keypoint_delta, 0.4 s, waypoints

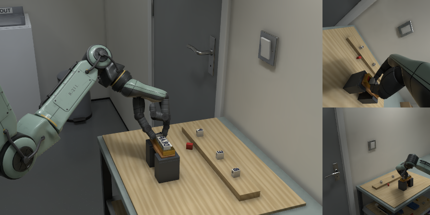R -5 556 1030, 23 90 -38, 95 -13 27, 6, tips 20 39 148, 21 73 150, 8 54 76, -13 52 68. Base. Camera 676, 0 42 91, 100 -1 0

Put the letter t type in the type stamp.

R507500500495499498484503495t501508498i502490497m500500500r500500500 B500500500
